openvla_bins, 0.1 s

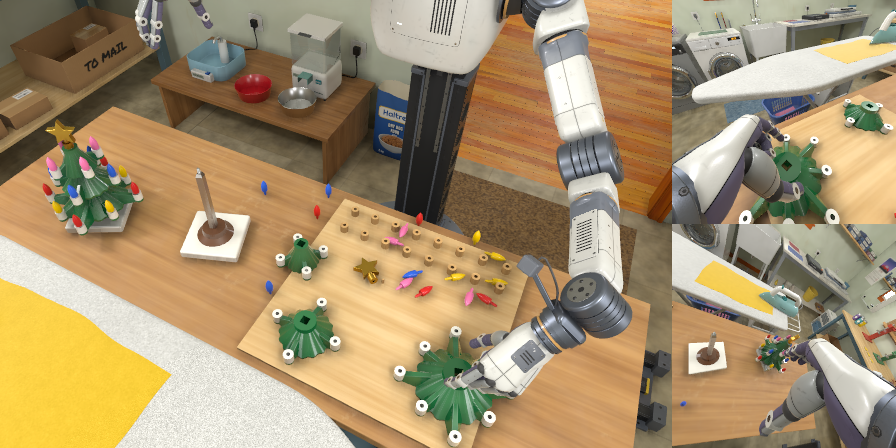R -298 -368 947, 0 67 74, -77 48 -42, 96, tips 15 -12 123, 21 106 124, 4 106 125, -13 107 122, -28 104 102. L 208 226 803, -42 31 85, 61 -59 52, 47, tips 15 -4 124, 15 -89 125, 6 -44 75, -10 -40 66, -22 -39 60. Base. Camera 843, 0 -67 -74

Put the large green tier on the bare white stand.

128 128 128 128 128 128 255 128 128 128 128 128 128 128 128 128 128 128 128 128 128 128 128 129 130 128 127 129 126 128 128 128 128 128 128 128 128 128 128 128 128 128 128 128 128 128 128
